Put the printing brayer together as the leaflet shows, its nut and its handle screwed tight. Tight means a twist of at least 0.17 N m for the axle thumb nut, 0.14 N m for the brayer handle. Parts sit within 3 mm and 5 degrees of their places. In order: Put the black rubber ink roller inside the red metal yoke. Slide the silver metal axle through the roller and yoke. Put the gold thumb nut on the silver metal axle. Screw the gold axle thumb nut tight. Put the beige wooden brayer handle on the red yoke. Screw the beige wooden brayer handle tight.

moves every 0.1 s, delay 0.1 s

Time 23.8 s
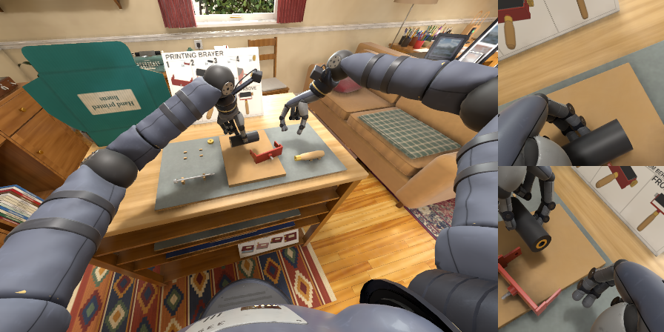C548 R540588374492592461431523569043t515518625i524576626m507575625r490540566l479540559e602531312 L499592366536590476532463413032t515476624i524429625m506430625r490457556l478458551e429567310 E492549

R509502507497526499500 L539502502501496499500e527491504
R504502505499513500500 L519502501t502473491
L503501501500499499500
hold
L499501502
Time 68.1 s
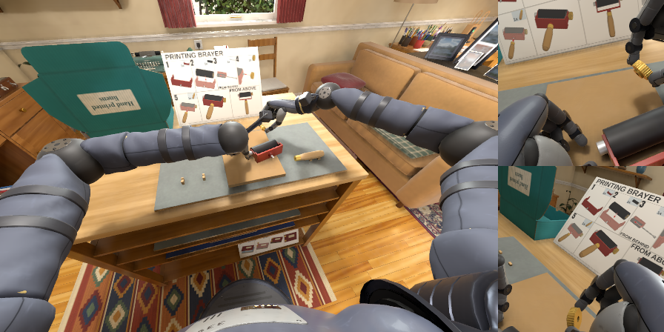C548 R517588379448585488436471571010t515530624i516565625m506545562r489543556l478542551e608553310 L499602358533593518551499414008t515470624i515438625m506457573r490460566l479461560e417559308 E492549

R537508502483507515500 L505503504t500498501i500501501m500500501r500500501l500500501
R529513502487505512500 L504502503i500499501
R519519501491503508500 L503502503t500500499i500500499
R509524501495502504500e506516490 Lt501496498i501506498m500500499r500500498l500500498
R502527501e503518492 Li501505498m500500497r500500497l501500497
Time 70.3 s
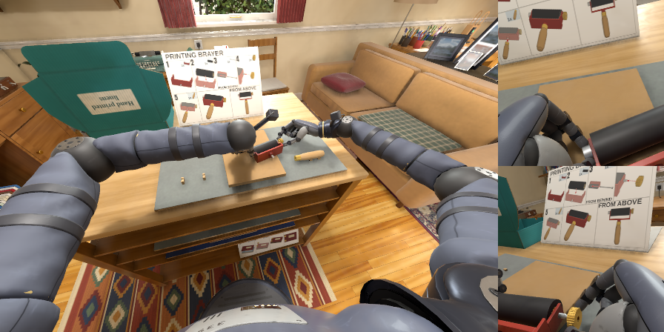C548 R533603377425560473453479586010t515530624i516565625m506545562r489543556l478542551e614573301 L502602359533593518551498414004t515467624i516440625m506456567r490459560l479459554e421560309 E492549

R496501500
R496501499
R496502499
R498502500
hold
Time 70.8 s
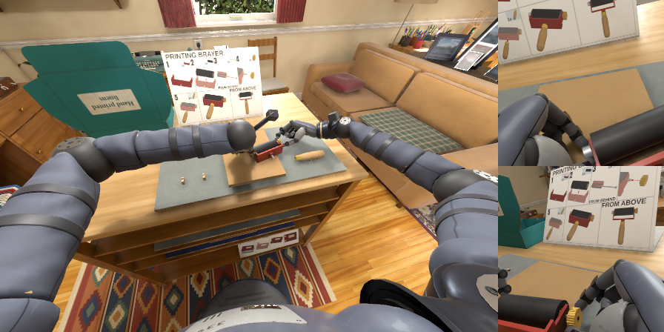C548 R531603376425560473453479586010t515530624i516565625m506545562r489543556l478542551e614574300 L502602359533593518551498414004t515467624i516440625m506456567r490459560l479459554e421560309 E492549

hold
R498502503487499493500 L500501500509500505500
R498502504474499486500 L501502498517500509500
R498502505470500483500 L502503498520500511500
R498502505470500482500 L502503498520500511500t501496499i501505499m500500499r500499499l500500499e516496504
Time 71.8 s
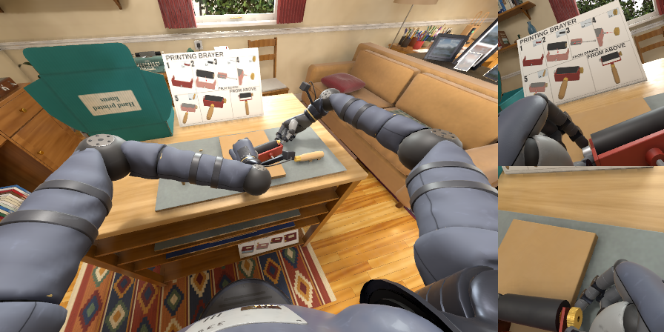C548 R531604376447552433459554574010t515530624i516565625m506545562r489543556l478542551e596561318 L502603358511581558545549425003t516465623i516440625m506455564r490458557l478459552e430559312 E492549

Li502511496
hold
Lt500494499i501509497
R500502502 Lt500493498i501510497
R499501501502500499500t500505499i500495499 Lt501488496i502514495
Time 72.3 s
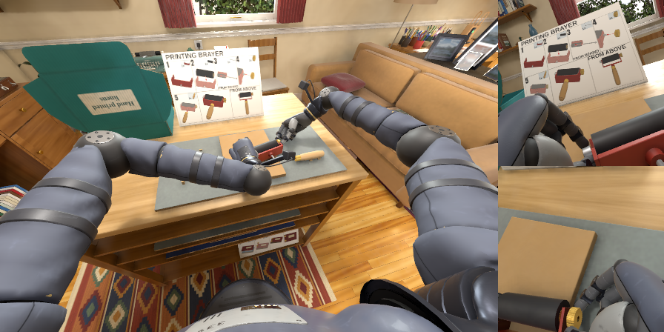C548 R531603376448552432459555573010t515530624i516565625m506545562r489543556l478542551e595560319 L502602359510580559545549425002t516465623i516440625m507455563r489457556l478458551e430558312 E492549

R499500501507501497500t500499500i500499500 Lt501487496i503515495
R500499501514501500500t500498500i500501500 L498503504491499495500i503516494
R501499500522500508500t500497500i500503500 L497503507475499486500
R501500499527500514500 L496503509463500480500
R502501499528500516500e538513466 L496504509459501478500e475503493
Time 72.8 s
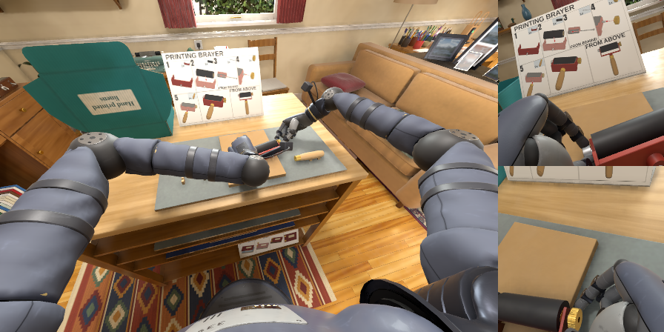C548 R531603376445563445458537583013t515528624i515567625m506545562r489543556l478542551e604560314 L502602359518588545549532419002t516465623i517441625m507455563r489457556l478458551e426559311 E492549

R502502499528500516500t500499500m500499502r500499502l500499501 L496505508459500477500
R502503499528500516500t500498500m500499506r500499504l501498503 L496506508459500477500
R502503499525500514500t500501500i500498500m500499512r501498510l501497508 L497507507463501479500
R502503500520501512500t501507499i501493499m500500508r500499507l501499506 L499506505470501482500
R501503501511501507500t500501500i500498500m500500506r500499505l500500505 L500505502483500490500
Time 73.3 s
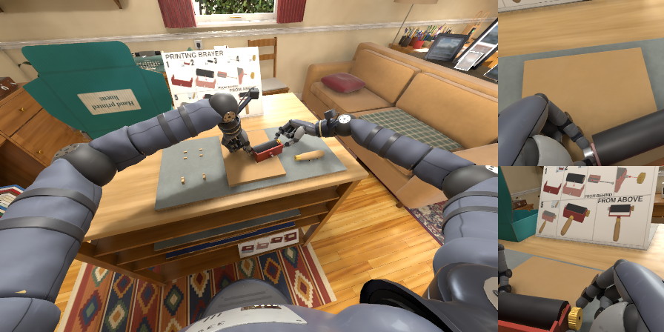C548 R531602375427565479456479587015t515526624i515568625m507543569r490541561l479539555e617571299 L501602360554582479545451426002t516466624i517442624m507455563r489457556l478458551e419563309 E492549

R500503502499500500500t501506499i501493498m500500501r500500501l500500501e503502495 L501503500500500500500
R499502503487499494500t501511497i502488496m500500497r500500497l500500498 L502501498517501510500
R498501504478500489500t501516495i502484495m500500497r500500497l501501497 L503501496530500517500
R499501505473500485500i502486496m500500497r500500497 L504502494537500521500e498480502
R499501506472500484500m500500497r500500497l501501498 L504503494539500522500
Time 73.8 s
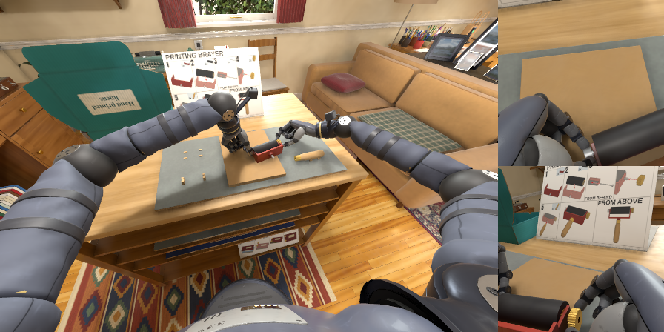C548 R531603375429565474455487589009t515530624i516564624m507543571r490540563l478539557e615571300 L501602360549586488548462421002t516466624i517442624m507455563r489457556l478458551e419563309 E492549

R499502506472500484500t502514496m500500497l500500498 L504505495539500523500
R498503506471500484500m500500497r500500497l500500498 L505506495540500523500t500485495
R498503506474500485500m500500497r500501497l500500498e474481522 L504507496536500520500e531498506
R498503506479500488500e476484518 L503507497530500516500e530498505
R499502504489500493500t501507498i501493498m500500499r500500499 L501506499516500510500
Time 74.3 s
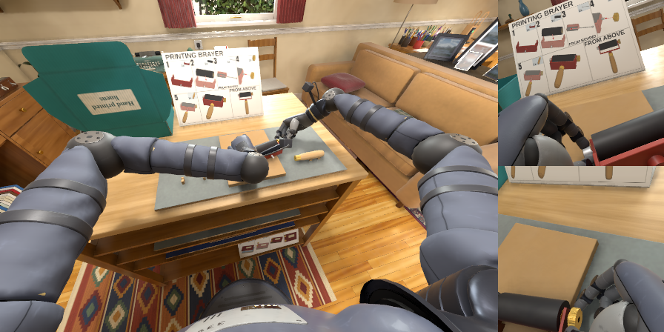C548 R531603376447560440460545580008t515530624i516564625m507543567r490540559l479540554e601560316 L502602359513584553547542422002t516466624i517442624m507455563r489457556l478458551e428557312 E492549

R500501502501500500500t500501500i500501500m500500502r500499502l500500501 L500504502499500500500
R501501500512499507500t500499500i500502500 L498503505482500491500
R501501500522499512500t500498500 L496502507469500483500e473498495
R501501499527500515500e541512467 L495503509462500479500e470500493
R502502499528500515500 L496504509459500478500e473506492
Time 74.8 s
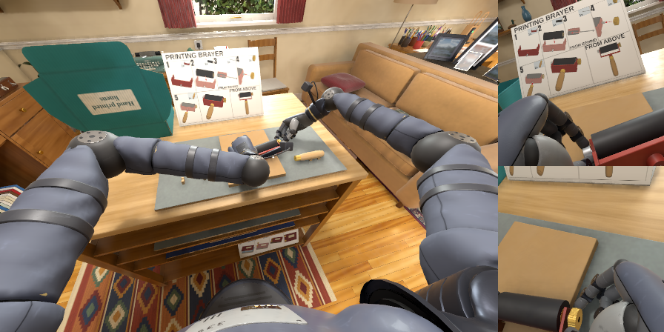C548 R531602376445563445458537583011t516529624i516567625m507543568r490540560l478540554e604561314 L502602359518587545549532419002t516465624i517441625m507455563r489457556l478458551e426557312 E492549

R502502499528500516500 L496505508459500477500e480508493
R501503498528500516500t500499500 L496507507459500477500
R502503499525500514500t500502501i499498501m499500506r500500506l501499506 L497507507463501479500
R502503500521500512500 L498506505469501482500
R501503501512500507500t499500500i499500500 L500505502482501489500
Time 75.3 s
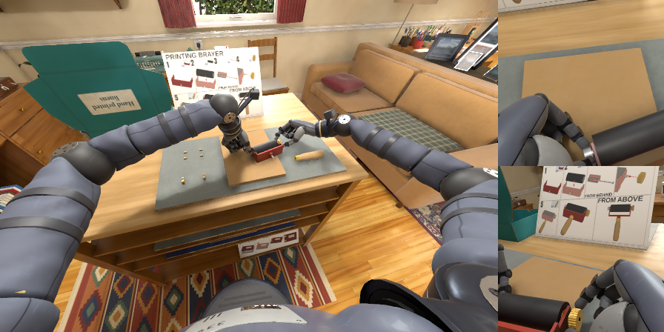C548 R531603375427565479456479587012t515528624i516566625m506543569r490540561l479540555e616573299 L501602360554582480545452425002t516465624i517442624m507455563r489457556l478458551e419563309 E492549

R500502502499501500500t500508498i500492498m500501501r500501500l500500499 L501503500500500500500
R499501503487500494500t501513496i502487496m500500497r500500497 L502501497517500510500
R498501504478500489500t501514496l501500497 L503501495530500518500
R498501505473500486500m500500497r500500497l501500497e491468521 L504502495537500521500e499481502
R499501505471500484500t502512497m500500497r500500497 L504503494539501522500e507482504
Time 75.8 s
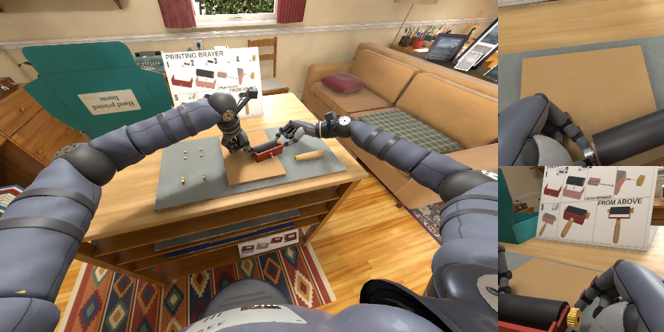C548 R531603375429565474456487589009t515530624i516564625m506543571r490540563l479539558e615571300 L501602360549586488548462421002t516465624i517442624m507455563r489457556l478458551e419562309 E492549

R499502506471500484500m500500497r500500497l500500498 L504505494540501523500e517489506
R498503506472500484500t502511497i501490497m500500497r500500497l500500498 L504506495540500523500e529492508
R498503506475500485500m500500497r500500497l500500498 L504507496536500520500
R498503505479500488500t501510498i500492498m500500497l500501498 L503507498530500516500
R499502504488500493500t501505499i500496499m500500499r500500499l500500499 L501506500516500509500
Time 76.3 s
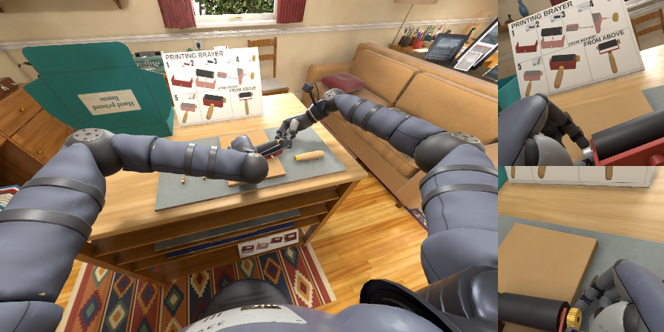C548 R531603376447560440460545580009t515530624i516564625m506544567r491540559l479539554e601560316 L502602359513584554546543422002t516465624i517442625m507455563r489457556l478458551e429556312 E492549

R499501503501499500500t500501500i501500500m500500502r500500501l500500501 L500504502499500500500
R500501501513499507500t500499500i501501500m500500502 L498503505482499491500e486495498
R501501499522500512500t500497500i500502500 L496502507469499483500e473496495
R502501498527500515500i500502500r500500501 L496502508462500479500e469500493
R502502499528500515500 L496504509459501477500e472506492
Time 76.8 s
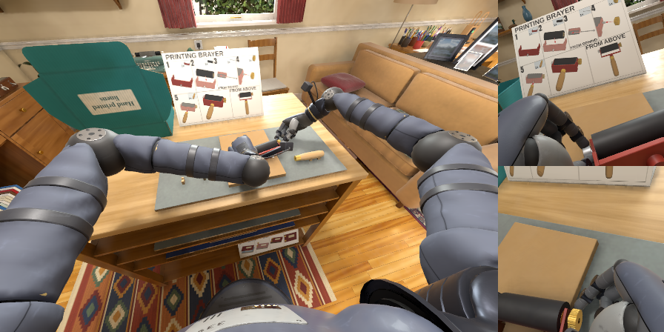C548 R531603376445563445459537583012t515528624i516566625m506544567r491540559l479540554e604561314 L502602359517588545549532419002t516465624i517441625m507455563r489457556l478458551e426556312 E492549

R502502499528500515500t500498500m500500501r500500501l500500501 L496505508459501477500e479508493
R501502499528500516500m500500503r500500502l500500502 L496506508459500477500
R502504499525500515500t500502500i499499500m500500507r499501506l500499505 L497507507463500479500
R502504500520500512500t501509498i500493498m500500505r499501504l501500504 L498507505469501482500
R501503501511500507500t500502500i499498500m500500504r500501504 L500505502483501490500
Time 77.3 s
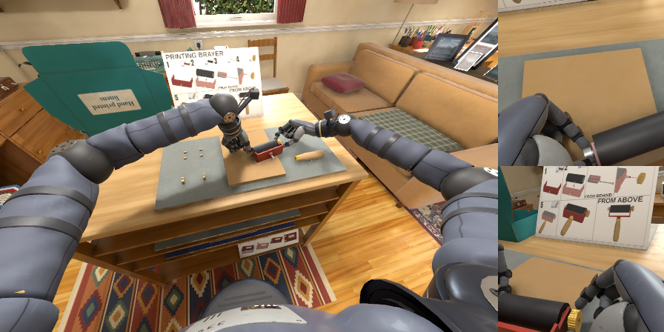C548 R531603375427565479456478587015t515526624i516568626m506543570r490540562l478539557e617572299 L501602361554582480546451426002t516465624i517441625m507455563r489457556l478458551e419562309 E492549

R500502502499500500500t501507498i501493498m500501500r500501500 L501503500500501500500
R499501503487500494500t501512497i502487497m500500497r500500497l500500497 L503501497517500510500
R498501504478500489500t501516495i502485495 L503501495530500517500
R499501505473500485500m500500497r500500497e491469520 L504502494537500521500
R499502505472500484500t502516495m500500497r500500497l501501498e485470524 L504503494539500522500
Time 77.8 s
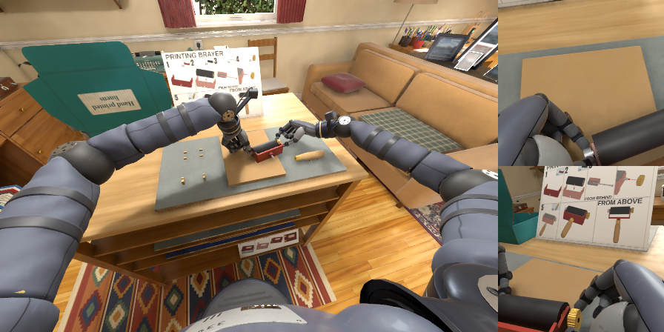C548 R531603375429565474455487589009t515529624i516563625m506543571r490540563l479540557e615571301 L501602360549586488548462421002t516465624i517442624m507455563r489457556l478458551e418560309 E492549

R499503506472500484500i502486496m500500497l501501498 L504505495539500523500
R498503506472500484500m500500497r500500497l501501498 L504506495539500523500e529491508
R498503506474500485500m500500497l500500498 L504507496536500520500e533496507
R499503506479500488500m500500497r500501497l500500498 L503507498530500517500e531500506
R499502504486500492500 L501506499520500511500t502486495i502514495e523500504
